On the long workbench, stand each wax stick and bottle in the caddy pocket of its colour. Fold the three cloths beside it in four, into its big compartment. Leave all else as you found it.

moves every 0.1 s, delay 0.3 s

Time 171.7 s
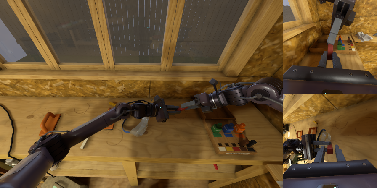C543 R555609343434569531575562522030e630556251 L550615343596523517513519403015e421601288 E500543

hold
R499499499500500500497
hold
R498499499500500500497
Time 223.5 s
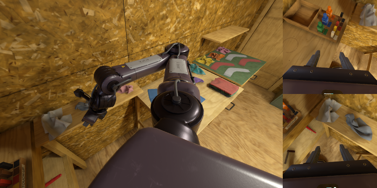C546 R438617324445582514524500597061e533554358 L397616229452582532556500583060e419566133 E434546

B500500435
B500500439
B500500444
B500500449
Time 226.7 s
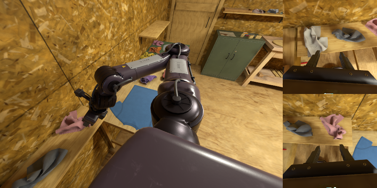C545 R438617324444582514524500597061e536554358 L397616229452582532556500583060e415566137 E434546

hold
hold
E501500
E512501
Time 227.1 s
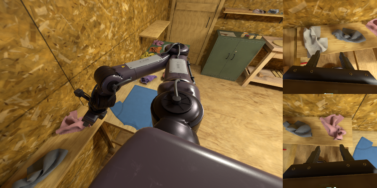C546 R438617324445582514524500597061e538554357 L397616229453582532556500583060e416566136 E434546

E536504
E568506
E600509
E625511
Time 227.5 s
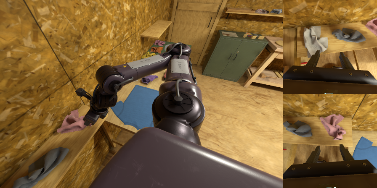C546 R441617326445582515527500596061e540554357 L397616232453582533558500581060e413566139 E436546

E639512
E642513
E633512
E613510
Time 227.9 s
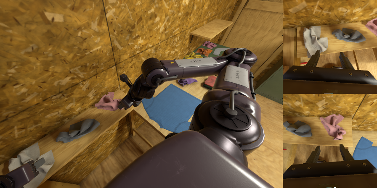C548 R487616343457582537565500576061e590553328 L407615277472582550587500549060e382565185 E461548

E583507
E548504
hold
hold
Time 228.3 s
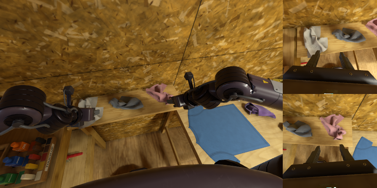C551 R549615334484582555596500529061e628552266 L446614321503582557600500494060e376564257 E493551

hold
hold
hold
hold
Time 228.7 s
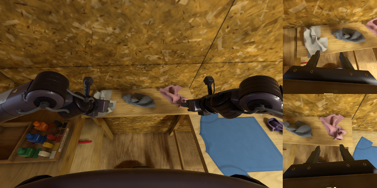C551 R560615328490582556598500518061e631552251 L456614327510582556599500483060e379564272 E500552

B500501502
B496504512
B490510530
B484516546
B481518554
B481518553
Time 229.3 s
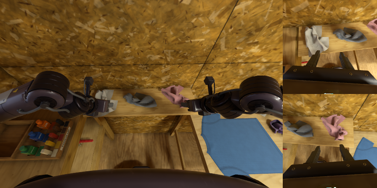C552 R560616327490582556598500517061e630552249 L456614327509582556599500483060e379564273 E500552

B485515542
B492508525
hold
hold
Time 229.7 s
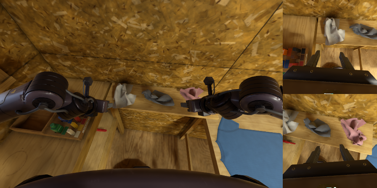C551 R560615327490582556598499518061e634552250 L457614327510582557599500483060e382564274 E500552

hold
hold
hold
hold
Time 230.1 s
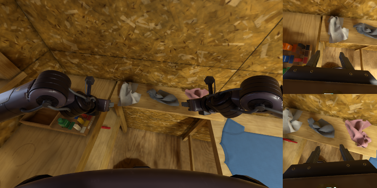C551 R561616328490582556599500517061e630552250 L457614328510582556598500483060e379564272 E500552

hold
L501500500
hold
hold
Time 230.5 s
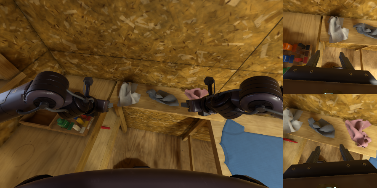C551 R560615327490582556598500518061e631552251 L457614327510582557599500483060e380564272 E500552

R498500500500499500490 L501500499500500500490
R494500501500498500500 L500501499e501496502
R490501504499496499500 L500502502499500500500e502496505
R487502507499494499500 L500503505498499500500e504499507
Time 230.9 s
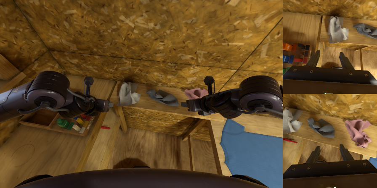C551 R560615328490582556598500518061e630552251 L456614327510582556599500483060e379564271 E500552

R483504512499492499500 L502506507496499500500e506499510
R478505514498489498500 L503508508496499501500e508498513
R474506517498487497500 L504510510496499501500e508497514
R470507519497485498500 L504511512495499501500e511496516
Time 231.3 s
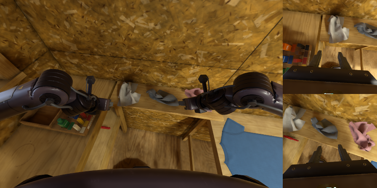C551 R555616331487583554597499525051e630553256 L457616329509583554599500484050e380563274 E500552

R466508521497484498500 L505512513494498501500e512495519
R464508522497483497500 L505514514493498500500e514494518
R464508523497482497500 L506516517493498500500e515491519
R464508523497482497500 L506518518493498501500e517490521
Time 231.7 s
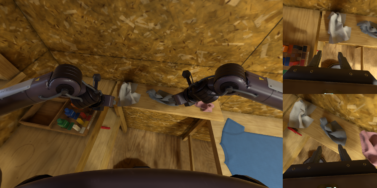C551 R543620339479586547589498545051e624555270 L459621334507588548599500485050e384562279 E500552

R465510522497483497500 L506519517493498501500e517490520
R466511522497483498500 L506519516493498501500e518494519
R466515522497483498500 L505518515495499501500
R467520521497483497500 L505518513496499500500
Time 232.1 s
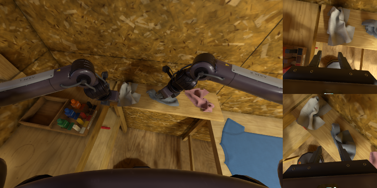C552 R527624350472589535574496568051e612557286 L462629342504593538599500489050e390558288 E500552

R469523520498485497500 L504517510496499500500
R472524518498486498500 L504514508497499500500
R476522515498488499500 L503512507498499500500
R480519513499490499500 L503510506
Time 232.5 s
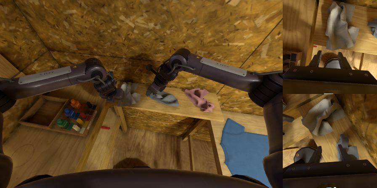C552 R512632360468592522553498585051e596559299 L464638349503595530600500491050e397558294 E500552

R485516509499492499500 L503508504499500501500
R489513506499494499500 L502506503
R493508504500496499500 L502503501
R496504502500497499500 L502501500500500500500
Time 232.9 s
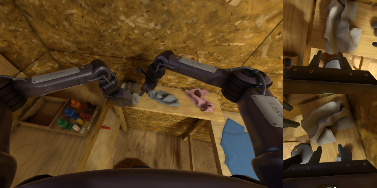C552 R502642367467593513537500593051e579562306 L466643352502596527600500492050e402561297 E500552

R499501500
hold
hold
hold
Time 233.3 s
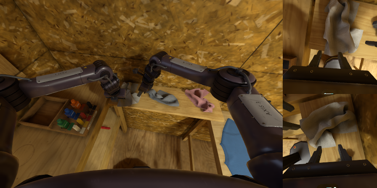C552 R499646369468594510531500595051e571563308 L466645354502597526600500492050e404561298 E500552

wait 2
R502499499
hold
R501499498
hold
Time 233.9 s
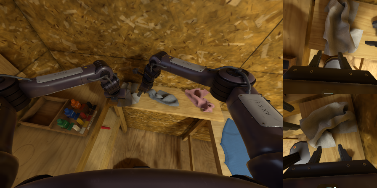C552 R499646370468594510531500595051e570563309 L466645354502597526600500492050e404561298 E500552

hold
R499504499 L500505500
R498510499 L500510501
R496514500 L500514501
R495515500 L501516501
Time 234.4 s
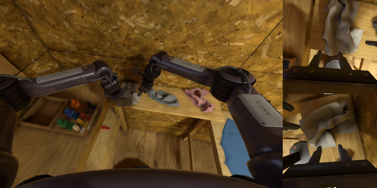C552 R499646370468594510531500595051e571563309 L466645354502597526600500492050e404561298 E500552

R495516499 L501516501
R496514500 L501515501e506504503
R497511499 L500512501
R498509498 L501508501
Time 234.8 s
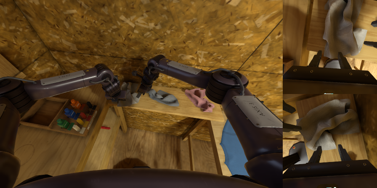C552 R497652370468594510531501595051e567566309 L466651355502597526600501492050e405564298 E500552

R499506499 L501505500
R500505499 L501503499
L500503499
R500506499 L500504500499500500500
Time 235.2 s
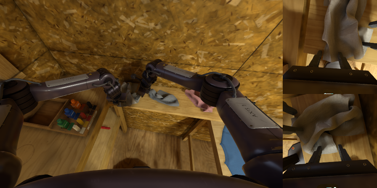C552 R495657371467594510531500595051e563568308 L466657356502597526600500492050e406566298 E500552

hold
hold
R500504499 L500502499
R500502499501500500493 L500501499500500501493
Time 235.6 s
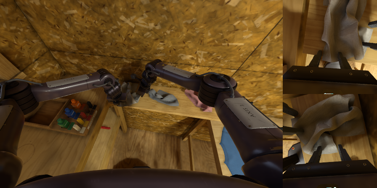C551 R495657372467594510531501595051e562569310 L466657357502597526600500492050e406566300 E500552

hold
hold
R500502498
hold
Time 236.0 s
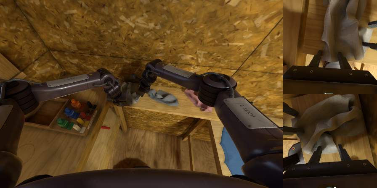C551 R495657372467594510531501595051e562568309 L466657357502597526600500492050e407566299 E500552

hold
hold
hold
hold
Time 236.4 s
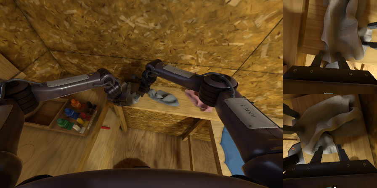C551 R494657371467594510531501595044e562568309 L466657357502597526600500492043e406566299 E500552

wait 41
R501502499500500500492 L499501499500500500492
hold
hold
R501501499501501499500
hold
hold
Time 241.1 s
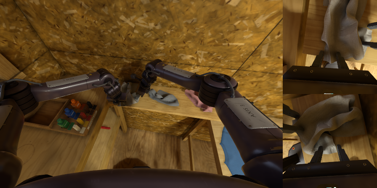C551 R495657371467594510531501595043e562568309 L466657357502597526600500492035e406566299 E500552

hold
R501502499500500500493 L500501498500500501493
hold
hold
L500501499499500500504
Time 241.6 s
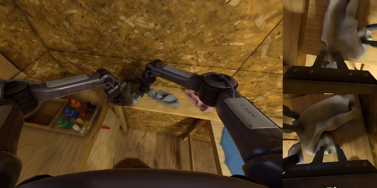C551 R494657371467594511532500595036e563568309 L466657357502597526600500492035e406566299 E500552

hold
hold
hold
R501501499501500500493 L500501498500500501492
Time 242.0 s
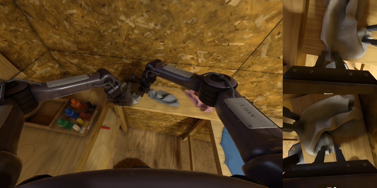C551 R494657371467594510532501595029e562568309 L466657357502597526600500492028e406566299 E500552

hold
hold
hold
L499501499500500500500
hold
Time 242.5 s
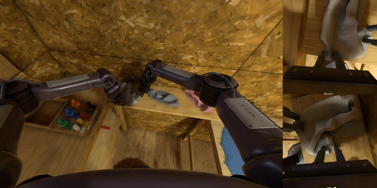C551 R494657371467594511532500595029e563568309 L466657357502597526600500492024e407566299 E500552

R502502498500500500493 L500501498500500500493
hold
R502501499
hold
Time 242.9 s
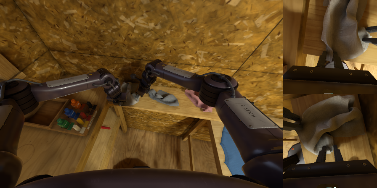C551 R494657371467594511532500595022e563569309 L466657357502597526600500492021e406566299 E500552

R502501499500500499492 L500501498500500501492
R502501499500500499492 L500501498500500501492
R502501498500500500495 L500501499500500500494
L500501499499500500494
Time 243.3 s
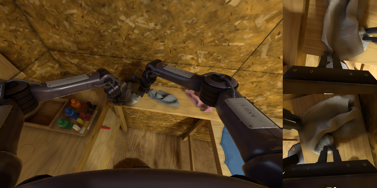C551 R494657371467594511532500595009e563569309 L466657357502597526600500492012e406566299 E500552

L500501498499500500495
hold
hold
hold
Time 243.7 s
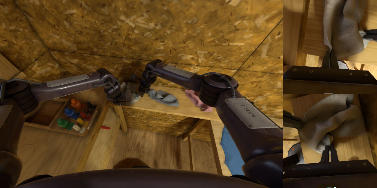C552 R494657371467594510531500595003e563569309 L466657357502597526600500492002e406566299 E500552

hold
R502501499
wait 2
L500499498
R502499498500502500500 L500497499
R502496497500504500500 L499494500501500500500
R502493497500505500500e502495501 L498490500
R502490496499506501500 L498486500501501500500
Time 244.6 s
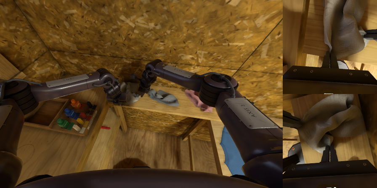C552 R495657371467594510532501595002e563568309 L466657356502597525600500492002e406566299 E500552

R501488495499507502500 L497484501
R502486494499509502500 L496481501501501500500
R502484494499511501500 L496478502501501500500
R503481495498513502500 L495475503501501500500
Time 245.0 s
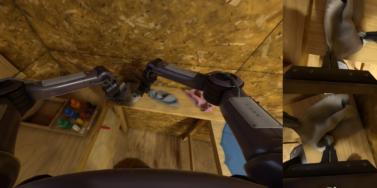C552 R495654370467594513540502592002e566567308 L465653357503596527600500491002e405565298 E500552

R503479494498514502500 L494473503502502499500
R502476493498515503500 L492469504502502498500e490485495
R501472492498516504500 L492465504503502498500
R501468492498517505500 L491462505503503497500
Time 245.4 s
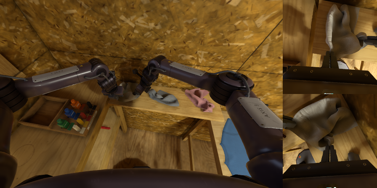C552 R496647368467593517556505583002e572566308 L462643358504596528599499489002e402561297 E500552

R500464492498517506500 L491461505503503496500
R499461493497516507500 L490459505504503496500
R498459493498516508500e509489499 L490460505504504496500
R497458492498516508500 L491462505503503495500
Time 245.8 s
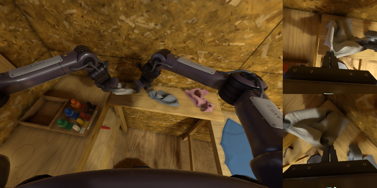C552 R496634365466591522574511566002e578565306 L458627361509594532599496485002e396554293 E500552

R498458492498516508500 L492465504503503496500
R499461494498515508500 L492468504503503497500
R500465494499513507500 L493470504503502497500e494491493
R500469494499511506500e503485500 L493474503503502497500e496491494
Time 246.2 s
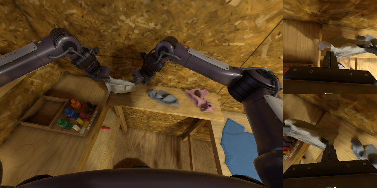C552 R494615363462588529586523545002e584561305 L454610364517591537597489480002e390550287 E500552

R501472495499510505500e504481500 L493477502502502498500
R502476495499509504500e502486500 L494481502502501498500
R502480496499508503500 L494484502502501499500e499493498
R503485497499506502500 L494487501e500491499
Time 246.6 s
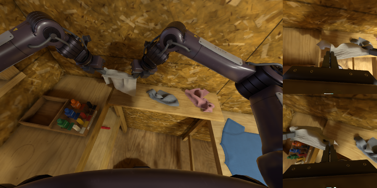C552 R493600361458584535590534528002e587556305 L451597366524589540596485475002e387546283 E500552

R504488498499505501500 L495489501501500500500e500493499
R505493498499504500500 L496494500e501495500
R505496498 L496496500
R505499498
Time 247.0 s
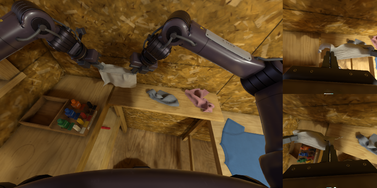C552 R492592360457581539590539518002e588552305 L450591367528587541595483473002e386543282 E500552

hold
hold
L496501499
hold
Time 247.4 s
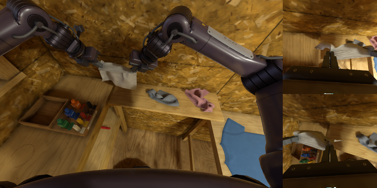C552 R492589359457581539590540515002e588551305 L450589367529586541594482472002e385541281 E500552

hold
hold
hold
hold
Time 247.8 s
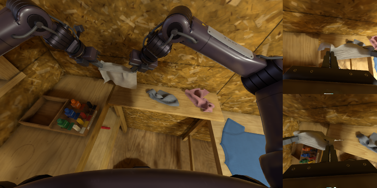C552 R492589359457581539590541515002e588551305 L450589367529586541594482472002e385541281 E500552

hold
hold
hold
hold
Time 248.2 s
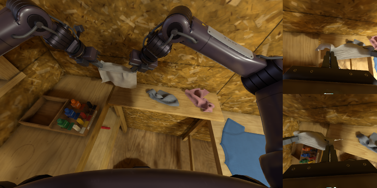C552 R492589359457581539590541515002e588551305 L450589367529586541594482472002e385541281 E500552

hold
hold
hold
hold
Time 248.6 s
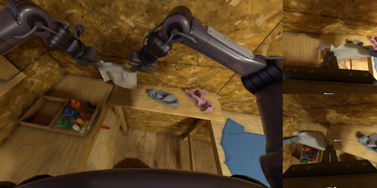C552 R492589359457581539590541515002e588551305 L450589367529586541594482472002e385541281 E500552

hold
hold
hold
hold
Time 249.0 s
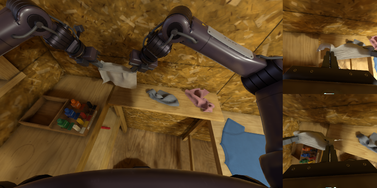C552 R492589359457581539590541515002e588551305 L450589367529586541594482472002e385541281 E500552

hold
hold
hold
hold
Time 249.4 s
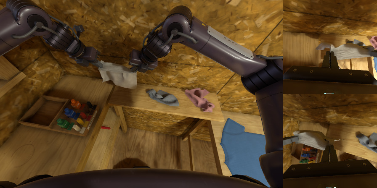C552 R492589359457581539590541515002e588551305 L450589367529586541594482472002e385541281 E500552

hold
hold
hold
hold
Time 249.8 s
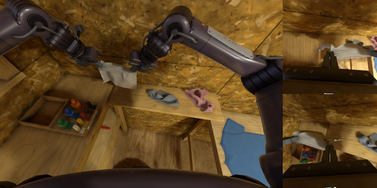C552 R492589359457581539590541515002e588551305 L450589367529586541594482472002e385541281 E500552

hold
hold
hold
hold
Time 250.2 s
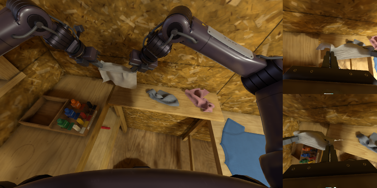C552 R492589359457581539590541515002e588551305 L450589367529586541594482472002e385541281 E500552

hold
hold
hold
R506502496 L497502497
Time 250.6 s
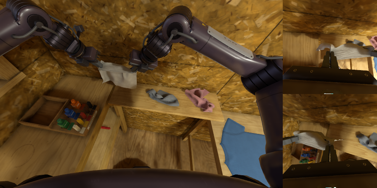C552 R492589359457581539590541515002e588551305 L450589367529586541594482472002e385541281 E500552

R505504493e501495500 L497504493
R504506487500500498500e504492498 L497506487
R504507482501499498500e505496498 L497507481500498501500
R504510476501498497500e506502497 L498510475
R502513472501498497500e504504498 L499512472
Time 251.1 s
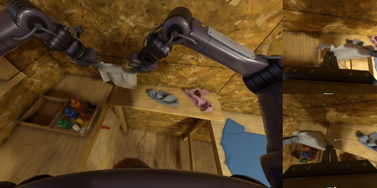C552 R492590357457581539590540515002e588550304 L450590365529586541594482473002e385541280 E500552

R502514470501498498500 L500513470499499501500
R502514471500497498500 L500513471499498500500
R501515472500497498500 L501514472
R500515474500498498500 L501515474
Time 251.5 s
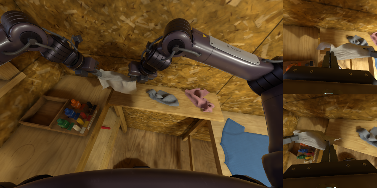C552 R491595347458581540591538518002e591551303 L450594355528586542595482474002e380544274 E500552

R501516478500499498500 L501516478499499501500
R501517483500499498500 L502517483
R501518488 L502518487499500501500
R501519491499499499500 L501519490498500501500
